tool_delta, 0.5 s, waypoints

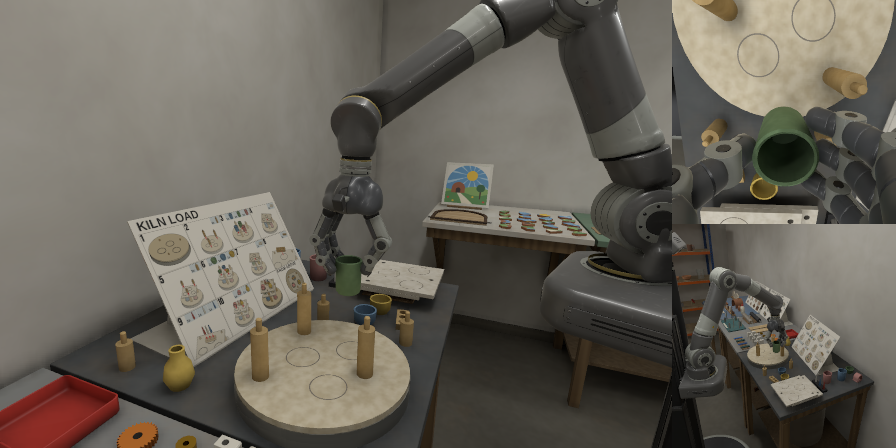R 32 255 708, -3 100 1, -93 -3 37, 48, tips 0 -36 176, 30 27 177, 0 36 179, -30 27 177. Base. Camera 441, 0 24 97, 100 -2 0

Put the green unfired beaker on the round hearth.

R619528521503500497485t500506499i500500500m500489498r500501500
